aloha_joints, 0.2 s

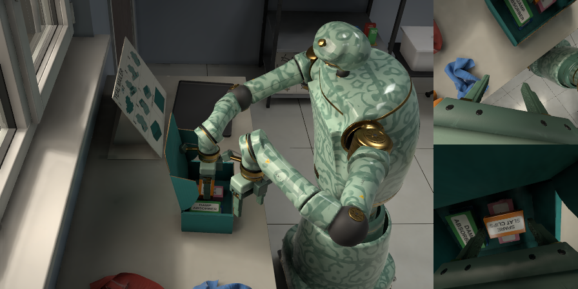R joints 83 -2 -69 73 106 -128 122, 541 52 768, -1 0 -100, -15 -99 0, 90. L joints 110 66 -78 122 144 -127 43, 456 298 918, 0 -1 -100, -85 -53 0, 69. Torso joints 173. Base. Camera 688 1274 1941, -11 -77 -63, -99 11 4
[1.918, 1.159, -1.363, 2.122, 2.509, -2.212, 0.748, 0.62, 1.444, -0.037, -1.211, 1.281, 1.852, -2.230, 2.136, 0.82, 0.173, 0.000, 0.000, 0.000]

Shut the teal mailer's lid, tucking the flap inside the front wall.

[1.918, 1.159, -1.363, 2.121, 2.509, -2.212, 0.748, 0.62, 1.546, -0.029, -1.217, 1.338, 2.005, -2.321, 2.235, 0.79, 0.173, 0.000, 0.000, 0.000]
